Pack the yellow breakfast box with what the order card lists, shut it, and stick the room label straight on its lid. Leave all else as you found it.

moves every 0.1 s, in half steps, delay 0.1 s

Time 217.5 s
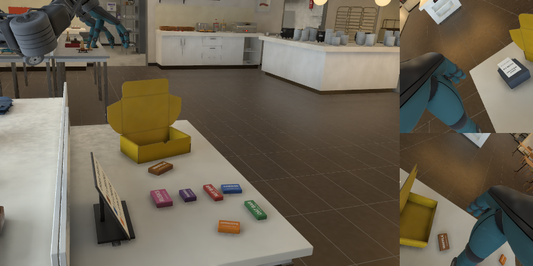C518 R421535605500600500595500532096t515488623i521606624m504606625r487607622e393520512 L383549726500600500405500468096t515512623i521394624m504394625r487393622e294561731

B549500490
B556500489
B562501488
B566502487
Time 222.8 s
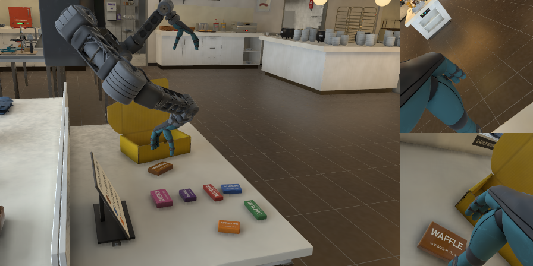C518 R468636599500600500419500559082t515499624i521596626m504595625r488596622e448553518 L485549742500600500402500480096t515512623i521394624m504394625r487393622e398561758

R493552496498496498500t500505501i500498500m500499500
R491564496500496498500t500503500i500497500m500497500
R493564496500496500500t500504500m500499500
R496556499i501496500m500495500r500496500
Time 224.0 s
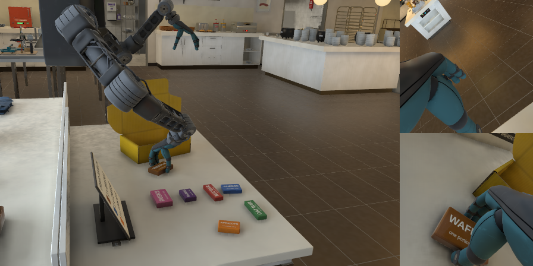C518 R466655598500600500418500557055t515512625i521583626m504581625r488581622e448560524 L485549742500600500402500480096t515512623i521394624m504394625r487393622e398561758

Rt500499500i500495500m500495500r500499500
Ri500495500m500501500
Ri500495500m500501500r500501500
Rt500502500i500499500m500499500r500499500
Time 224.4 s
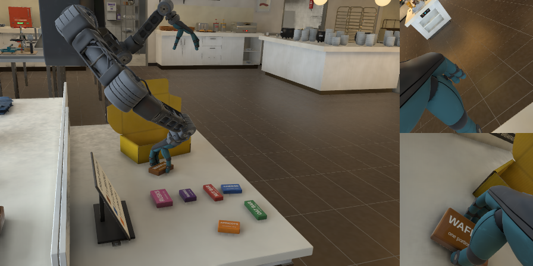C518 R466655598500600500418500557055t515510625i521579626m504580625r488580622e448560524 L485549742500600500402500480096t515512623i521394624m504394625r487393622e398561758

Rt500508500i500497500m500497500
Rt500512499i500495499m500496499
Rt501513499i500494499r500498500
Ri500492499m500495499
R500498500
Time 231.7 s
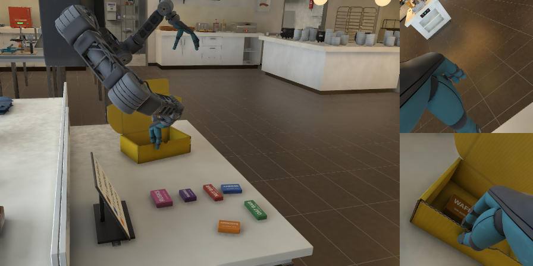C518 R459641626500600500441500581000t515540624i520553625m503553625r488553622e450563529 L485549742500600500402500480096t515512623i521394624m504394625r487393622e398561758

R498500500500506502500m501494497
R498500500500512500500
R496500501500518500500
R495500503500526500500e493494486
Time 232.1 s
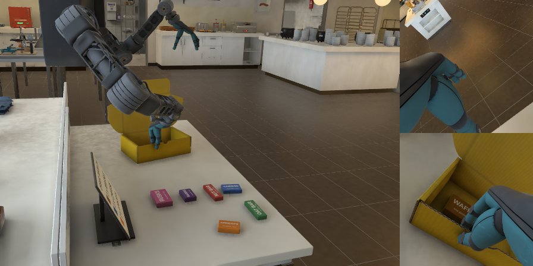C518 R458641626499600500450500587000t515539624i521552625m504553625r488554622e449563527 L485549742500600500402500480096t515512623i521394624m504394625r487393622e398561758

R495500503500532500500
R493500505498538500500t502518493i499495497
R492500506498540500500
R492500508500542498500
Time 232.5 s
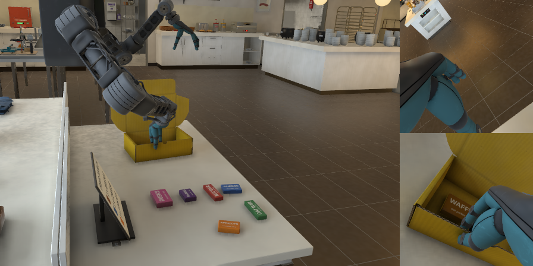C518 R456641627500600499475501597000t515539624i521551624m504553625r487555622e446563524 L485549742500600500402500480096t515512623i521394624m504394625r487393622e398561758

R493500511500544498500i500497499
R493500513500544500500
R496502518500542500500
R498502520500542500500
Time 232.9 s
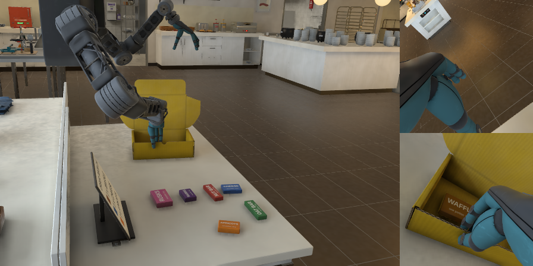C518 R455641630500600499501501600000t514538625i521551624m504553625r487556623e440566522 L485549742500600500402500480096t515512623i521394624m504394625r487393622e398561758

R498502520500544500500
R499502522500544500500t504519493i500499500m500495497r501492496
R501502525500544500500t505520493i500500501r501491496
R502504527500544500500t506520493i499496498m500495498r501491496
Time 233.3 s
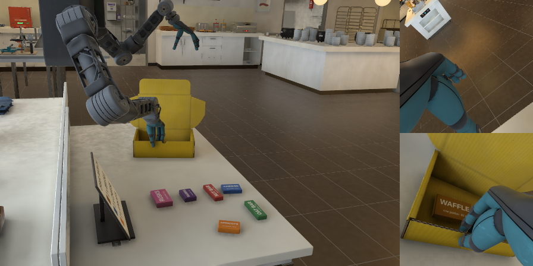C518 R455641635500600499531501595000t513537625i521550624m504554625r487558623e432574525 L485549742500600500402500480096t515512623i521394624m504394625r487393622e398561758

R504504530500544500500
R506504530500544500500
R507504532500544500500t507521492i500498499r501491496
R509504533498544500500i500499500
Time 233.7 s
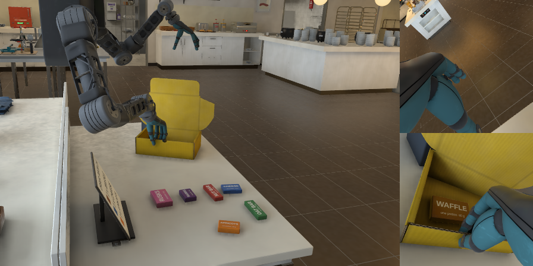C518 R456641642500600500561500579000t512536625i520548623m504554626r487560623e424583532 L485549742500600500402500480096t515512623i521394624m504394625r487393622e398561758

R513504534498544500500t508522492i501500500
R515504534500542500500t509522492r501491496
R515504534500542500500
R514504530500538500500i499498499m501496498
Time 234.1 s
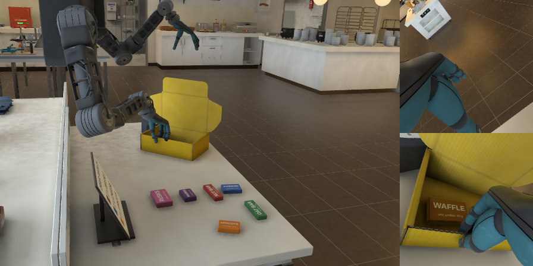C518 R460641649500600500581500558000t512536625i521548623m504554626r488560623e418591545 L485549742500600500402500480096t515512623i521394624m504394625r487393622e398561758

R513504525500532500500t510522492r500491496
R510504519498524500500
R507504514498516500500
R504504509500510500500t510521493r501492496
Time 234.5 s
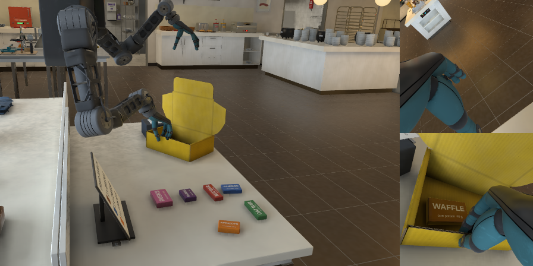C518 R462641653500600499588500547000t512536625i520548622m504554626r487560622e415594553 L485549742500600500402500480096t515512623i521394624m504394625r487393622e398561758

R502504502t511521493
hold
Ri500497499m500495498r500493497
Rr500494497
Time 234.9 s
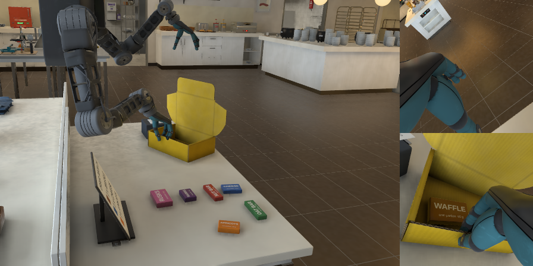C518 R462641653500600500589500545000t514537625i520549623m504555626r488560622e415595554 L485549742500600500402500480096t515512623i521394624m504394625r487393622e398561758

hold
R500504500498504500500
R500504500498510500500
R500504500500514500500
R500504500500518500500
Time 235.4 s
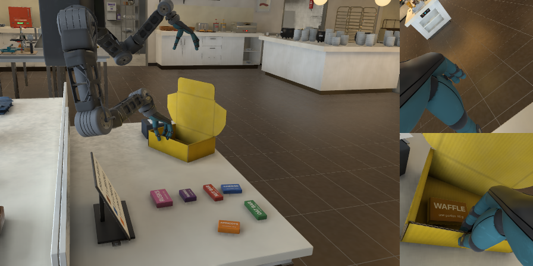C518 R462641653500600500592500540000t513537625i520548623m504555626r488561622e413595555 L485549742500600500402500480096t515512623i521394624m504394625r487393622e398561758

R500504500498524500500
R500506502498528502500
R500504502498528502500e488506528
R500504500498526500500
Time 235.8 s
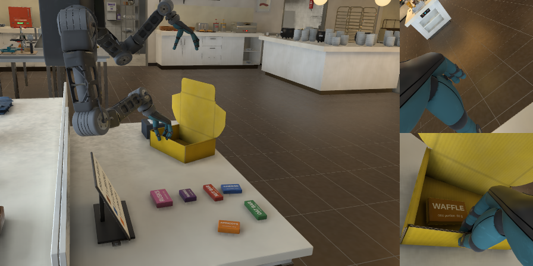C518 R462641654499600500597501523000t513537625i520548623m504555626r488562622e410597561 L485549742500600500402500480096t515512623i521394624m504394625r487393622e398561758

R502506500498522500500
R500506500500516500500
R500504500500512500500t511521492m500494497r500494497
hold
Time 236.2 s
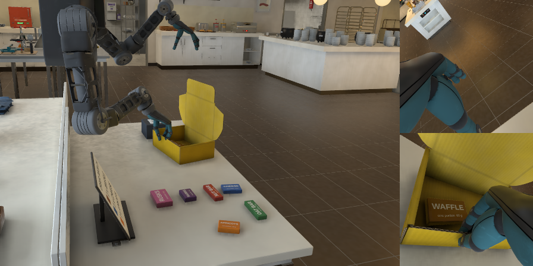C518 R463641654500600500599500512000t513537625i520548623m504555626r488562622e408597564 L485549742500600500402500480096t515512623i521394624m504394625r487393622e398561758

R500506500
hold
hold
R500500500500500500500r500495498
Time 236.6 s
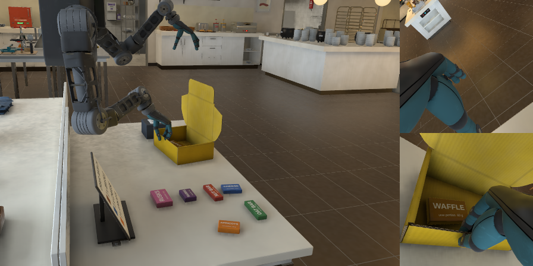C518 R463641654500600500599500510000t513537625i520548623m504555626r487562621e408597565 L485549742500600500402500480096t515512623i521394624m504394625r487393622e398561758

hold
hold
hold
Rt506512497i500497499m500496499r500498499
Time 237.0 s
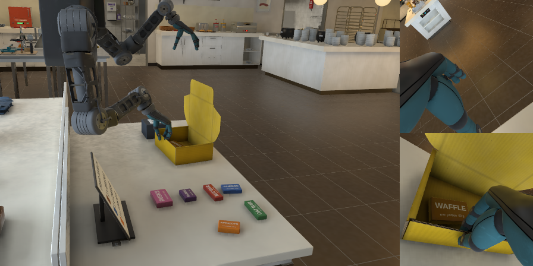C518 R463641654500600500599500511000t514538625i520549623m504555626r487561621e408597564 L485549742500600500402500480096t515512623i521394624m504394625r487393622e398561758

R500504500498502500500t501502500i500499500m500499500r500499500
Rt500498500i500502500m500502500r500502500
Rt500496500i500504500m500504500r500504500
R498504498500502502500t501493499i500510501m500508500r500505500
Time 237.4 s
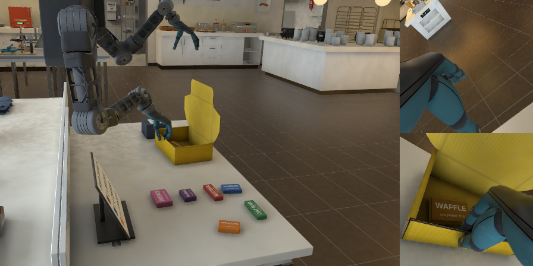C518 R463641654500600499600500510006t514534625i520552623m504558626r487564621e408597565 L485549742500600500402500480096t515512623i521394624m504394625r487393622e398561758

Rt501487499i500517501m500513499r500514501
Rt501490499i500514501r500509501
Rt501495500i501509501r500503500
Rm500502500r500496500
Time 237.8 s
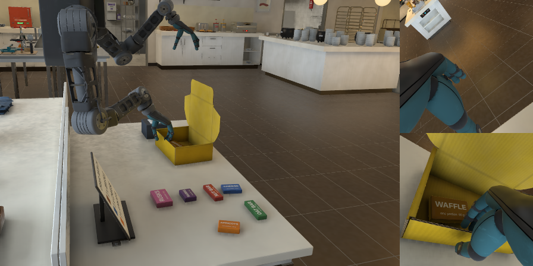C518 R463641654499600499600501509029t515524624i520567625m504569625r487573622e408597565 L485549742500600500402500480096t515512623i521394624m504394625r487393622e398561758

hold
Ri500501500
hold
R500498500
hold
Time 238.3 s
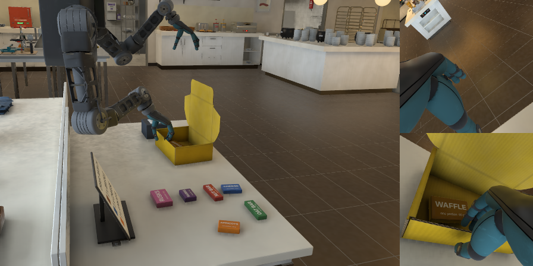C518 R463641654499600499600501509030t515524624i521569625m504570625r487570622e408597565 L485549742500600500402500480096t515512623i521394624m504394625r487393622e398561758

R500496500
R500490500
R500480500
R502468498
